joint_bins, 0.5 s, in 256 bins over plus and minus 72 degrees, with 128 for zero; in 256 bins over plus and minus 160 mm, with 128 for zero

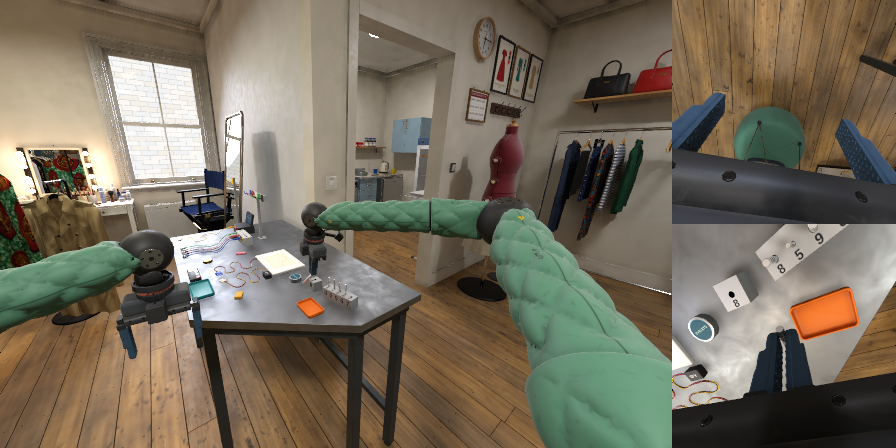R joints 108 52 -109 94 -86 77 -46, 870 -363 127, 17 -1 -99, -98 7 -17, 6. L joints 89 35 -81 109 92 -98 75, 713 54 132, 0 0 -100, 0 -100 0, 110. Torso joints 548. Camera 145 -48 534, 83 -47 -29, -49 -87 0

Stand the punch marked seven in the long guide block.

138 138 116 144 109 146 122 0 128 128 128 128 128 128 128 255 127
